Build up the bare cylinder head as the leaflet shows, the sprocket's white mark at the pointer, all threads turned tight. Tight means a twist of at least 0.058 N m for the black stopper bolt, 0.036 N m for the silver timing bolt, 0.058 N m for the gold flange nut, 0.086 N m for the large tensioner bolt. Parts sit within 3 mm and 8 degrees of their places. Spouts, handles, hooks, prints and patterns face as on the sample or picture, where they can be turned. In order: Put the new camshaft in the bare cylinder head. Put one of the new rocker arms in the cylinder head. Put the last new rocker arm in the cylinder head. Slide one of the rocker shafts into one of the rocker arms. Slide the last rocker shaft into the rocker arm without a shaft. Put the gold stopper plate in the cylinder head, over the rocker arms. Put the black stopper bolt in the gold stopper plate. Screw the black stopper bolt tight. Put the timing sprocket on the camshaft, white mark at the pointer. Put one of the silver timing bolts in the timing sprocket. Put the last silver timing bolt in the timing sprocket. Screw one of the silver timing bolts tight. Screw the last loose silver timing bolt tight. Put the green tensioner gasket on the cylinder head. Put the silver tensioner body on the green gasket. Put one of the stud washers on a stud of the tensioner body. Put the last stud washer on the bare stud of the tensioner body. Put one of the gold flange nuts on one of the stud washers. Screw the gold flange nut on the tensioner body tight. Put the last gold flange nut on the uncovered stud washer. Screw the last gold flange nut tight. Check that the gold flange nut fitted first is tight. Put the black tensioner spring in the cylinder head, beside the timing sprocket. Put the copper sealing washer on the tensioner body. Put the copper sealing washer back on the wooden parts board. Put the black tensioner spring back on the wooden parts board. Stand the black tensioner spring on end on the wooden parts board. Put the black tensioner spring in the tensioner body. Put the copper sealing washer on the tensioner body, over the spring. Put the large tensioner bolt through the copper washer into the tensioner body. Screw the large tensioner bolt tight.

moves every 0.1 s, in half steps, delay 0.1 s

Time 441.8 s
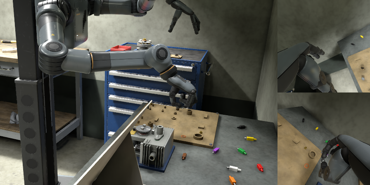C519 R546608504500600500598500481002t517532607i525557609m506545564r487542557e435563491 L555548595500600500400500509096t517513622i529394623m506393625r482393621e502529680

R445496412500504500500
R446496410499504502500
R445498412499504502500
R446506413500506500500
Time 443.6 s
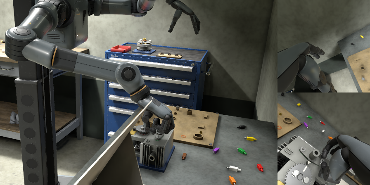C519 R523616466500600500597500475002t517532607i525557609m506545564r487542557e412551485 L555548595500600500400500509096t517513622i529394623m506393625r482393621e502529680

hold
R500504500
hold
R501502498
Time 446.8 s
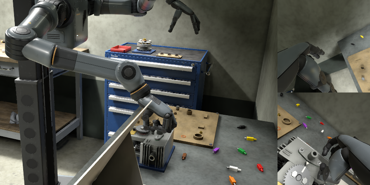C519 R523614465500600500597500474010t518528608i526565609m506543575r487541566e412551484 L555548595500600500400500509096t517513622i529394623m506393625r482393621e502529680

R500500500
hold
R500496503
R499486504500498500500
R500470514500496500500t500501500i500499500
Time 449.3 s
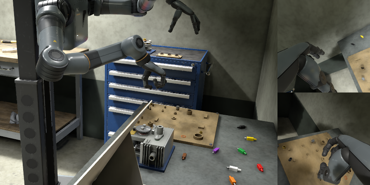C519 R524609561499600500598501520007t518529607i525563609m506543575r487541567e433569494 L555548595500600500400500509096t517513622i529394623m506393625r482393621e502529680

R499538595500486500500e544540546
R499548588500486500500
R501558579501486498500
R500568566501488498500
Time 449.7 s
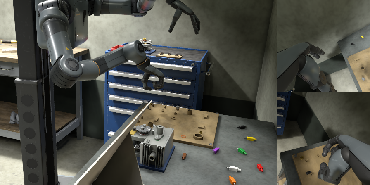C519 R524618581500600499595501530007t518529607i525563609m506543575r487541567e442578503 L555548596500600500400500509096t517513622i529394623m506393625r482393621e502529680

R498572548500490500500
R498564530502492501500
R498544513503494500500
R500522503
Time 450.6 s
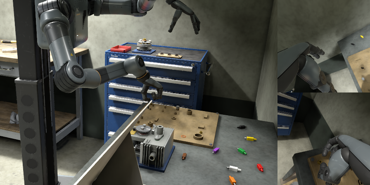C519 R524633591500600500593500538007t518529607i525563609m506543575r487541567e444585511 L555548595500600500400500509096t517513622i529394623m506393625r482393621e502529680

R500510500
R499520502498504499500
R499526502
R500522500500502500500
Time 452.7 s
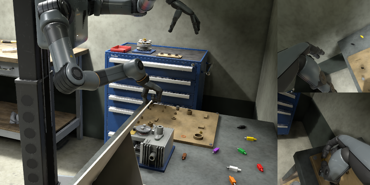C519 R524637591500600500594500535000t517535607i525556609m506544570r487541562e442586513 L555548595500600500400500509096t517513622i529394623m506393625r482393621e502529680

R500486500
R500492500m500500497r500501497
hold
hold
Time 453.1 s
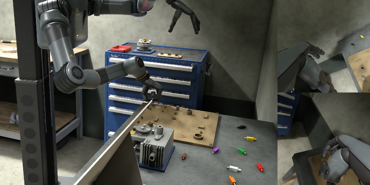C519 R524634591500600500594500535000t517535607i525556609m506544566r487541558e443586512 L555548595500600500400500509096t517513622i529394623m506393625r482393621e502529680

R500488497m500501498r500501499e506492492
R500474490
R501456474
R501442457501500498500
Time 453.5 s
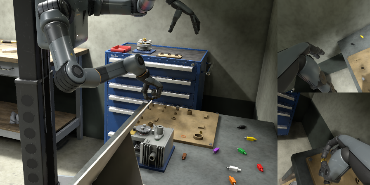C519 R524631589500600500594500535000t517535607i525556609m506545564r486542557e444584511 L555548596500600500400500509096t517513622i529394623m506393625r482393621e502529680

R502438435
R502448418500500497500
R503458409500500497500
R503468406501500498500
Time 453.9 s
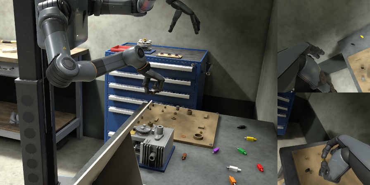C519 R525619574502600500593498535000t517535607i525556609m506545564r486542557e440576501 L555548595500600500400500509096t517513622i529394623m506393625r482393621e502529680

R503474402501500498500e456432444
R504480400502498497500e454428450
R506484399e457428457
R503486399500500497500e461426465
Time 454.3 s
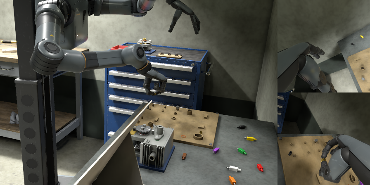C519 R525614553504600502593495536000t517535607i525556609m506545564r486542557e430563490 L555548595500600500400500509096t517513622i529394623m506393625r482393621e502529680

R503488399
R503490399500500497500
R504494400502500497500
R504494397
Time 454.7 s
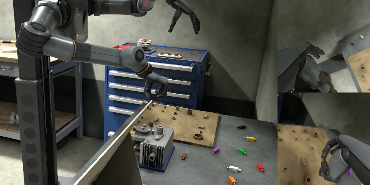C519 R526611532506600502593493536000t517535607i525556609m506545564r486542557e422547483 L555548595500600500400500509096t517513622i529394623m506393625r482393621e502529680

R504494397500500497500
R504496397500500497500
R504498397
R504498397501502498500
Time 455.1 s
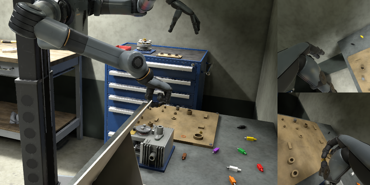C519 R527610510508600503593491537000t517535607i525556609m506545564r486542557e419532482 L555548595500600500400500509096t517513622i529394623m506393625r482393621e502529680

R504500397
R502506404500500497500
R502516418501498496500
R502524435
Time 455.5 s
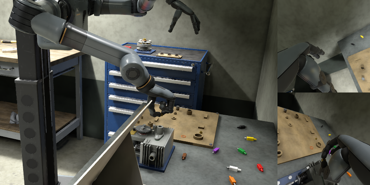C519 R528611488510599503593489536000t517535607i525556609m506545564r486542557e419529482 L555548595500600500400500509096t517513622i529394623m506393625r482393621e502529680

R500524461
R500516483
R501508496
hold
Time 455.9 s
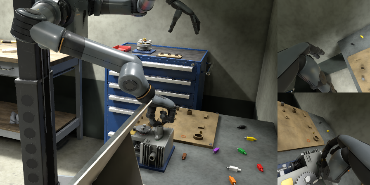C519 R528615481511599504592488537000t517535607i525556609m506545564r486542557e420536482 L555548595500600500400500509096t517513622i529394623m506393625r482393621e502529680

hold
hold
R500502500
R500504500501500498500
R499504502504500498500
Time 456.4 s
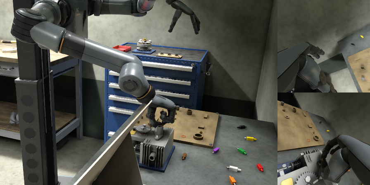C519 R528616481511599504592488537000t517535607i525556609m506545564r486542557e420537482 L555548595500600500400500509096t517513622i529394623m506393625r482393621e502529680

R499504502
R500504500
R500504500
R502504501
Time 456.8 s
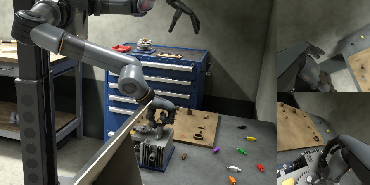C519 R528617481512599506592487536000t517535607i525556609m506545564r486542557e420538482 L555548595500600500400500509096t517513622i529394623m506393625r482393621e502529680

R503502500
R503502500
R503502500
R500504500
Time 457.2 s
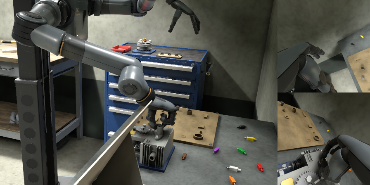C519 R528617481512599505592487536000t517535607i525556609m506545564r486542557e420539482 L555548595500600500400500509096t517513622i529394623m506393625r482393621e502529680

hold
R500504500
hold
hold
R500504500
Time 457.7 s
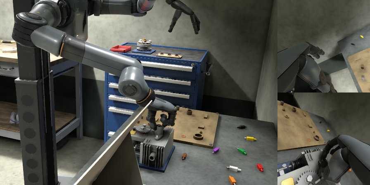C519 R528618481512599505592487536000t517535607i525556609m506545564r486542557e420540482 L555548596500600500400500509096t517513622i529394623m506393625r482393621e502529680

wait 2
R500504500500514500500t502507497i500493496e501474498
R498504499500528500500
R497502498500534500500
R497502500500534500500t502507497
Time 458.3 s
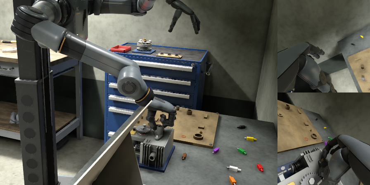C519 R528618481512599503596487524000t517535607i525556608m506545564r486542557e421535482 L555548596500600500400500509096t517513622i529394623m506393625r482393621e502528680

R498502503501532498500e480508501 Le502500501
R498502506501532498500e464548502
R498502506500546500500e451594510
R498502503500564500500
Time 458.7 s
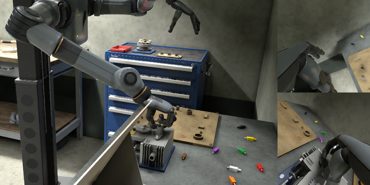C519 R528618481512599500599488499000t516536607i525556608m506545564r486542557e417536482 L555548595500600500400500509096t517513622i529394623m506393625r482393621e502528680

R497500500500576497500
R498500499498588499500
R498500499498598499500
R498500499498602499500
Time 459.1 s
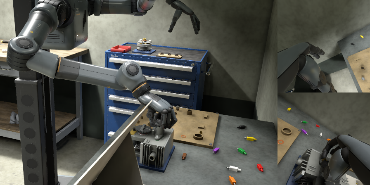C519 R528618481511599493582487445000t517536607i525556609m506545564r486542557e411560488 L555548596500600500400500509096t517513622i529394623m506393625r482393621e502528680

R498500499500604500500
R498500499500604500500
R497504500500596503500t502506497i499496498
R497502500500558503500t501502499i500499500
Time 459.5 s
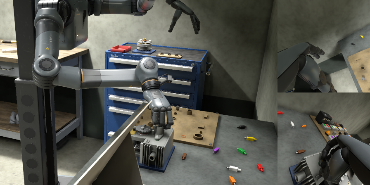C519 R527618481505599487523486404000t517534608i525555608m506545564r486542557e426577498 L555548596500600500400500509096t517513622i529394623m506393625r482393621e502528680

R497502500t500500499i500501500
R496502499500502500500t500499500i500502500
R497500500500496500500t500498500i500503500
R498496499502490501500t500498500i500503500
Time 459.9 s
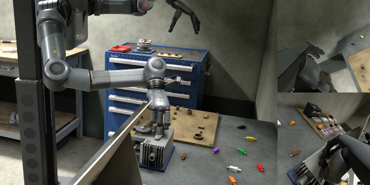C519 R527618481502599486507486401001t516533608i525557608m506545564r486542557e434581503 L555548595500600500400500509096t517513622i529394623m506393625r482393621e502528680

R500494500500478503500t500497500i500503500e481484482
R501494498502448511500t500499500i500503500m500500502r500500501 Le502504497
R501496498505418518500t501500500m500499506r500499505
R500498497506402512500i500502500m500499507r500499505
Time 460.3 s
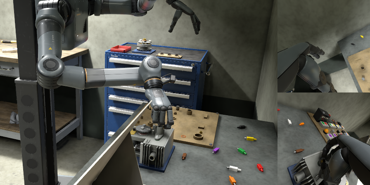C519 R527617481500599488534489407005t516531608i525560608m506545565r487542558e430577499 L555549596500600500400500509096t517513622i529394623m506393625r482393621e502528680

R500498500507398500500t501501500i500500501m500499507r500499505e417432454
R500498500510398497500m500500505r500499505
R502496501511402498500r500499504
R503498500511412498500m500501502
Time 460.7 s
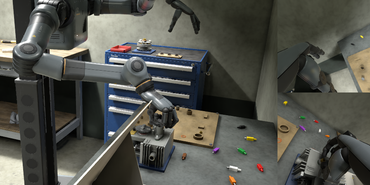C519 R527617481503600494589495454004t517532608i525561609m506543573r487541565e415564489 L555548595500600500400500509096t517513622i529394623m506393625r482393621e502528680

R504498498508422499500r500500501
R504496498506438499500m500500501
R502494497504466498500
hold
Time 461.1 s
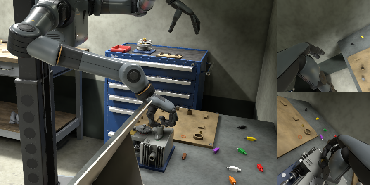C519 R528617481504600502600496504004t517532608i525561609m506544575r487540566e415548484 L555548595500600500400500509096t517513622i529394623m506393625r482393621e502528680

hold
R499500502500500500500
R500500500
Rt500501500i500498500
R501500498500480500500t500505500i499494500
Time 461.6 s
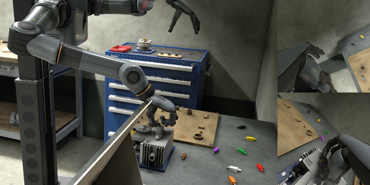C519 R528617481505600502600495506004t517532608i525561609m506544575r487540566e415547483 L555548596500600500400500509096t517513622i529394623m506393625r482393621e502528680

R501502498499454502500
R502502497497438500500t500504500i500494499
R503504500500452500500t501501499i500497498
R502504501501478498500t501502498i500495497m500500498r500500498
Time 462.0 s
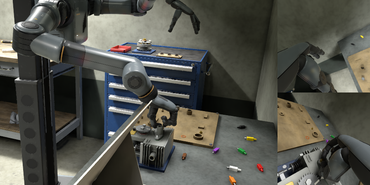C519 R528617481504600503594496533000t517535608i525557610m506544575r487540566e420547483 L555548596500600500400500509096t517513622i529394623m506393625r482393621e502528680

Rt501505497i500494496m500500497r500500497
R497502500500502500500t501506497m500500497
R497502498499524502500t501507498m500500497r500500497
R497504498500552503500e472478495
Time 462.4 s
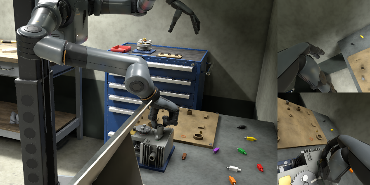C519 R529617481504600504591495541000t517534607i525556609m506544572r487540564e421549484 L555548595500600500400500509096t517513622i529394623m506393625r482393621e502528680

R496504499500566500500t501508497i500492496m500500497r500500497e462510502
R496504502498570499500e458552514
R496504502497570498500t501509496i499491495m500500497r500501498
R496504502495572497500
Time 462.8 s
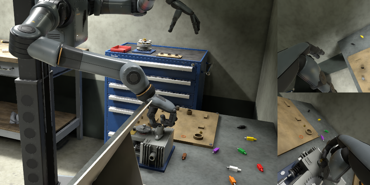C519 R528617480504600501600496500000t517535608i525556609m506544569r487541560e414551484 L555548596500600500400500509096t517513622i529394623m506393625r482393621e502528680

R496504502491584499500t502510495i499490494m500500497r500501498
R499504502489596502500
R499504502489604502500
R498502499490608503500i499489494m500501498r500501498
